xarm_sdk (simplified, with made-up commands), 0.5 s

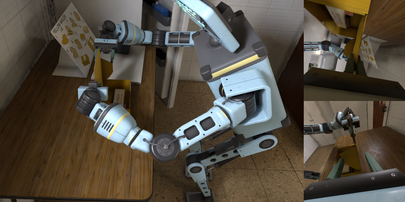R 648 -96 926, -4 94 -35, 100 4 0, 64. L 645 98 917, 4 -94 -35, 100 5 0, 8. Base. Camera 447 940 1577, -4 -76 -65, -100 -2 8
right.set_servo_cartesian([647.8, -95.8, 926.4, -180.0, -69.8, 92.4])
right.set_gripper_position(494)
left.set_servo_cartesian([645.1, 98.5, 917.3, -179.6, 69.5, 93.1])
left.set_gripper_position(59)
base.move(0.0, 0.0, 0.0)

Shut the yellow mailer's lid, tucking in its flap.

right.set_servo_cartesian([627.4, -124.0, 958.6, -194.8, -47.8, 102.8])
left.set_servo_cartesian([605.2, 94.6, 906.6, -232.3, 58.5, 44.8])
left.set_gripper_position(0)
base.move(-0.1, 0.2, 0.0)
